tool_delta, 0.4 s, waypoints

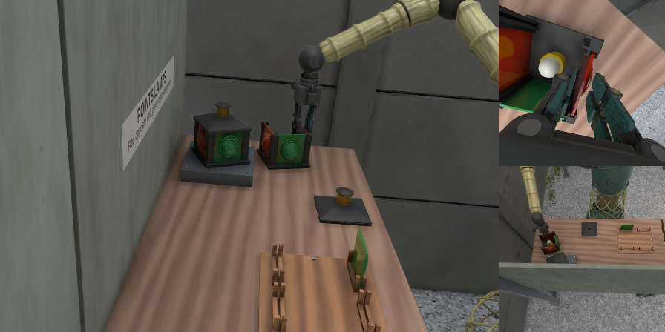R 234 596 1671, 0 100 1, 97 -1 26, 26. Base. Camera 1572, 3 41 91, 100 -8 0

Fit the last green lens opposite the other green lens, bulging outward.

R495499471 B500500500
